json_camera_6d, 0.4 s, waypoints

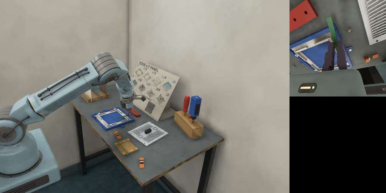R -87 103 1221, 10 87 49, 42 41 -81, 7. Base. Camera 1481, 4 -90 -43
{"arm": {"position": [-0.087, 0.103, 1.221], "rotation": [0.901, -0.290, 0.324, 0.422, 0.406, -0.810], "gripper": 0.007}, "base": [0.000, 0.000, 0.000]}

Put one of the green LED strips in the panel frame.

{"arm": {"position": [-0.167, 0.078, 1.265], "rotation": [0.840, -0.339, 0.423, 0.535, 0.394, -0.747], "gripper": 0.000}, "base": [0.000, 0.000, 0.000]}
